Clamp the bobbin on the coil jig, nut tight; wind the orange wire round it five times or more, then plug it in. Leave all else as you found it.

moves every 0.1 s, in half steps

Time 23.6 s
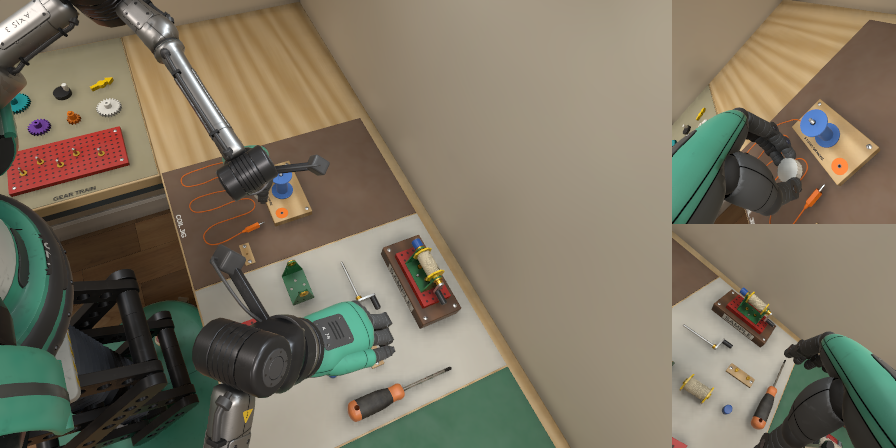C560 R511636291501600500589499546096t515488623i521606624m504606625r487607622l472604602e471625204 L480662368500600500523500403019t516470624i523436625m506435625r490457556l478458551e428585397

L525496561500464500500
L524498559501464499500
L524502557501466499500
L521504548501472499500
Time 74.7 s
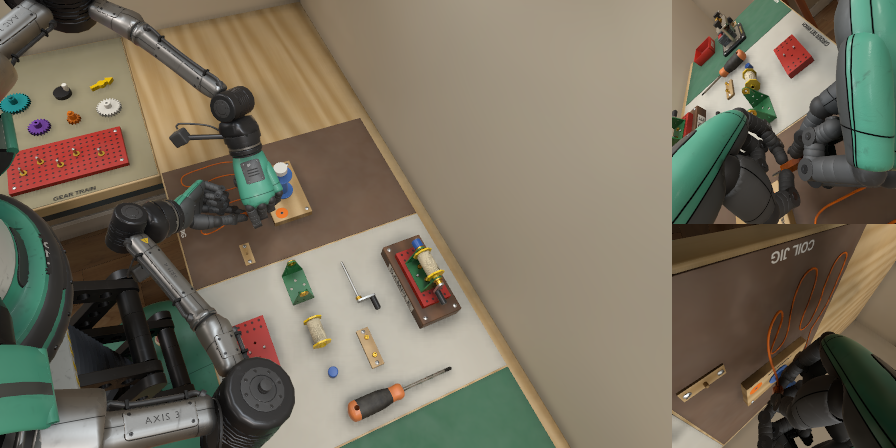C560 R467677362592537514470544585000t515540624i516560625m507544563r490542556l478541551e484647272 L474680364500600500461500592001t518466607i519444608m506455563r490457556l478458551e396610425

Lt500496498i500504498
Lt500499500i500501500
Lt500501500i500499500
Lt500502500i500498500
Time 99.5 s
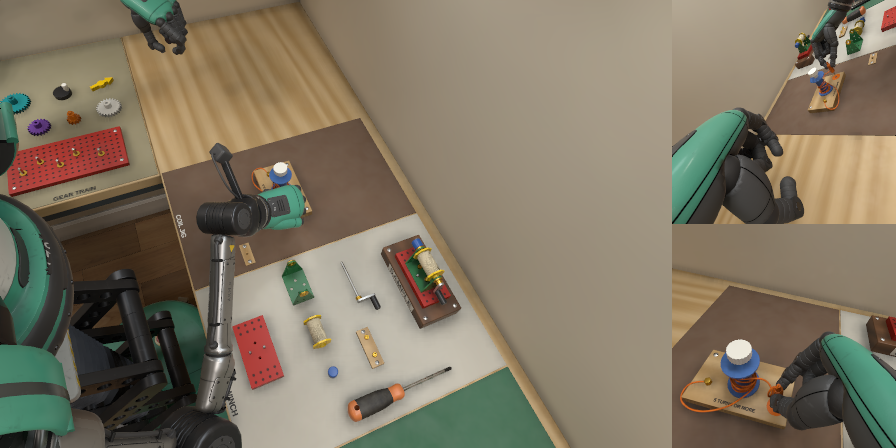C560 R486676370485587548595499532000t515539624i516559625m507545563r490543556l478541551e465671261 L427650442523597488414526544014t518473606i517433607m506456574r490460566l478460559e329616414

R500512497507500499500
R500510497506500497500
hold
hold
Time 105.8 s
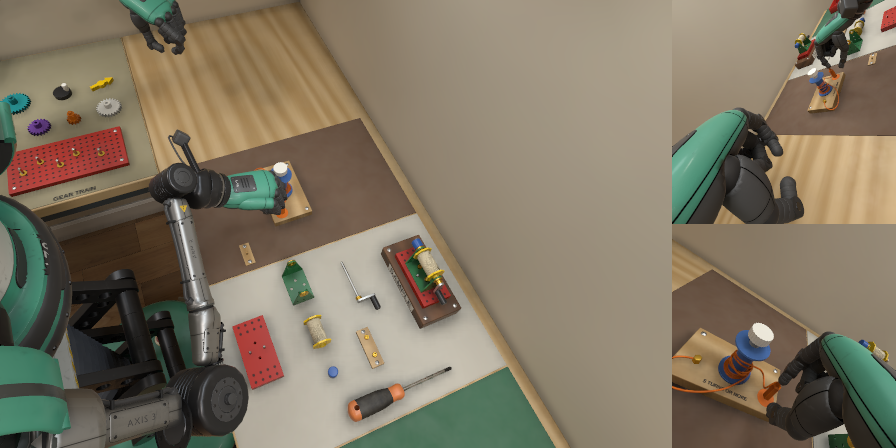C560 R481677370522596515592474530011t515529624i515567625m506543574r490540566l478539559e466666276 L426650442523597488414526544014t518473606i517433607m506456574r490460566l478460559e329616414

R501530499i500496500
R501532499
Ri501495500
hold
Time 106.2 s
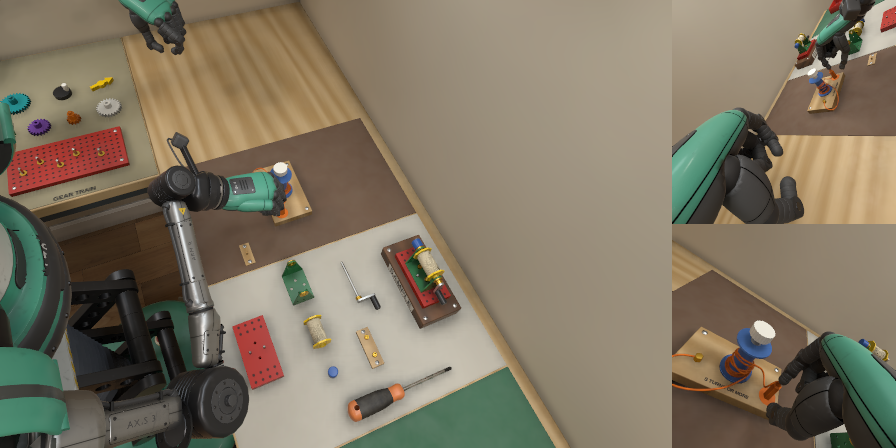C560 R481678370524596517591472530012t515529624i515568626m506543574r490540566l478539559e467666276 L426650442523597488414526544014t518473606i517433607m506456574r490460566l478460559e329616414

Ri501494499
Ri501493499
R503530497
R503514497i501492499
R503494495t500499500i501493499
R505464490495498507500i501493499
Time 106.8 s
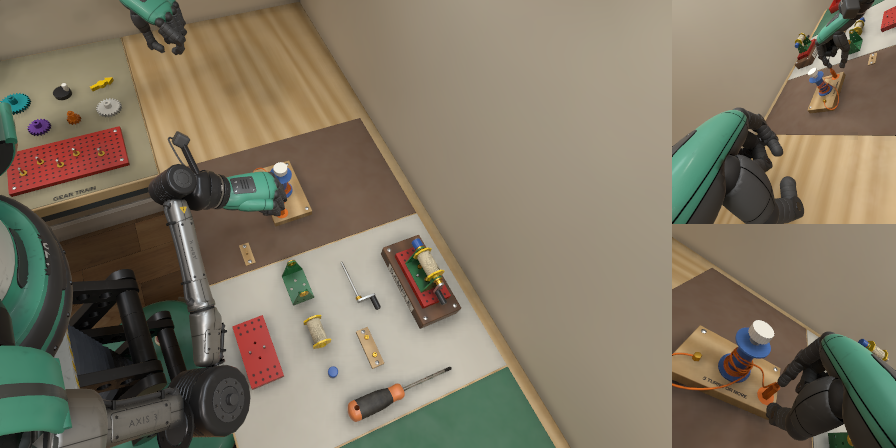C560 R481677369522596515592474530010t515529624i515564626m506543574r490540566l478539559e467666276 L427650442523597488414526544014t518473606i517433607m506456574r490460566l478460559e329616414

R505436485t500497500i501498499
R505434479498494507500i500505500
R507450475498490510500t500499500i499506501e519484491
R511462474497490508500t500496500i499508501
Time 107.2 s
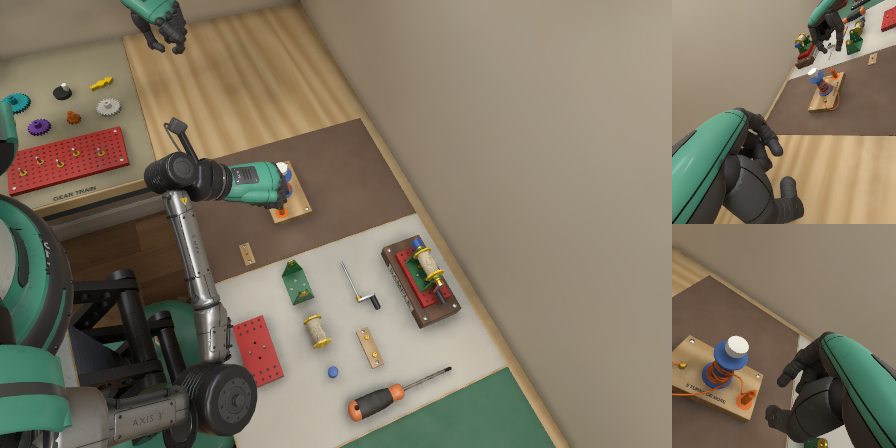C560 R482665365517598514591479535013t515526624i516565625m506543574r490540566l478539559e470663276 L427650442523597488414526544014t518473606i517433607m506456574r490460566l478460559e329616414

R511472474497490508500t500498500i499505500
R510476475498490510500t500495500i500507500e522486480
R510476475500492508500t500499500i500502500e530478476
R510474475498492507500t500494500i500506500e524480479
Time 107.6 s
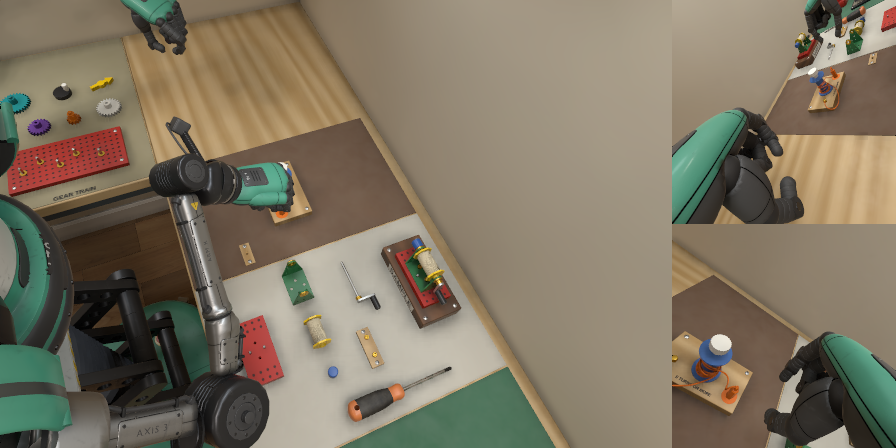C560 R485659360510599513590485541020t515522624i515572625m506543574r490540566l478539559e475660272 L427650442523597488414526544014t518473606i517433607m506456574r490460566l478460559e329616414

R507476475497490508500t500497500i500502500
R505480479498492507500t500494500i500505500
R505484485500494506500
R505492490498496504500
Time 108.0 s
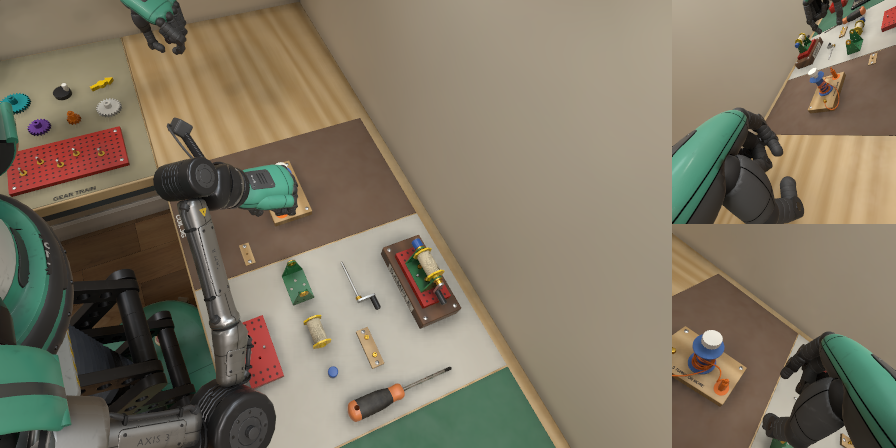C560 R486655355504599513588490547028t515517624i515577625m506543574r490540566l478539559e477658269 L427650442523597488414526544014t518473606i517433607m506456574r490460566l478460559e329616414

R502498496
hold
hold
hold
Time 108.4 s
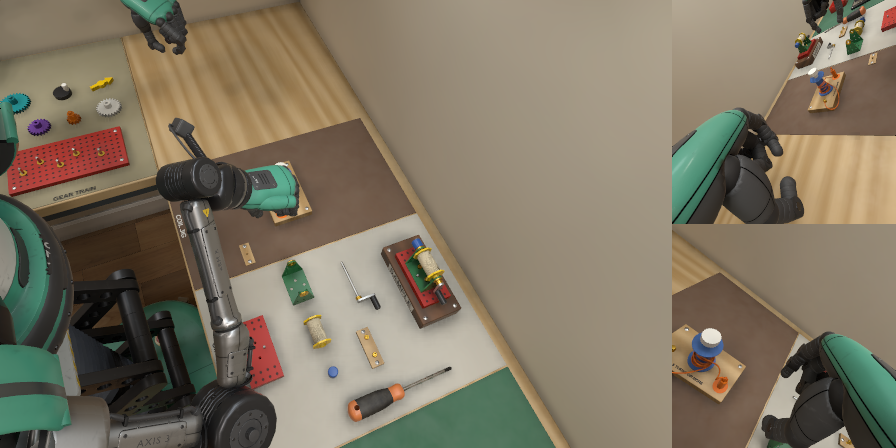C560 R486654355503599512587491548030t515516624i515577625m506543574r490540566l478539559e477658269 L427650442523597488414526544014t518473606i517433607m506456574r490460566l478460559e329616414

hold
hold
hold
hold
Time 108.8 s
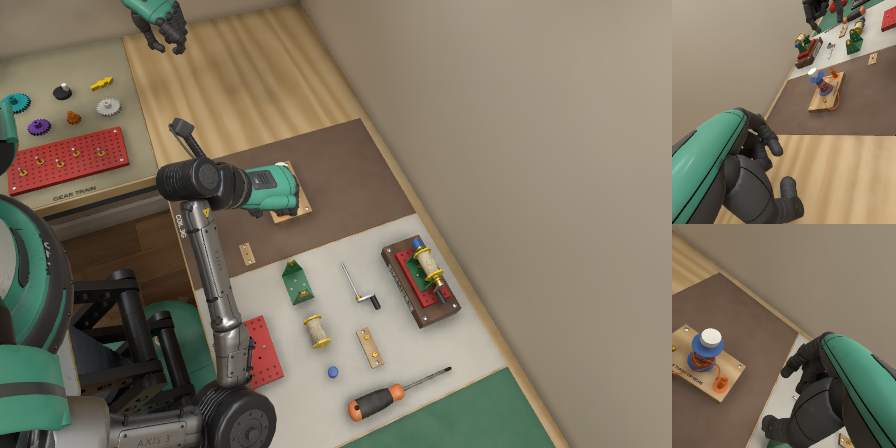C560 R486654355503599512587491548030t515516624i515577625m506543574r490540566l478539559e477658269 L427650442523597488414526544014t518473606i517433607m506456574r490460566l478460559e329616414

done
